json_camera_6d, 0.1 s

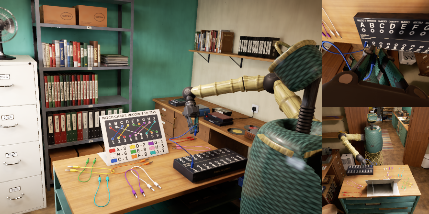R 195 137 1562, 9 95 -30, 97 -1 25, 12. Camera 1575, 5 -96 -26
{"arm": {"position": [0.195, 0.137, 1.562], "rotation": [-0.235, 0.313, 0.920, 0.968, -0.015, 0.252], "gripper": 0.012}}

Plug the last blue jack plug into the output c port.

{"arm": {"position": [0.203, 0.166, 1.559], "rotation": [-0.243, 0.413, 0.878, 0.961, -0.024, 0.277], "gripper": 0.000}}
